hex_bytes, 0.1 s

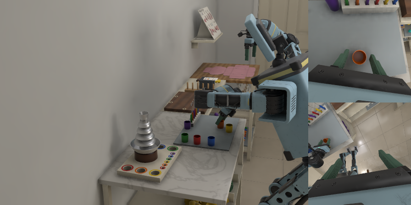R 591 480 2138, 0 100 -1, 58 1 81, 110. L 371 822 1922, -39 87 30, 63 1 78, 62. Base. Camera 1676, -1 34 94, 100 4 0

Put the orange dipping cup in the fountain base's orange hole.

8008008008008008000008008008008008008006EF800800800
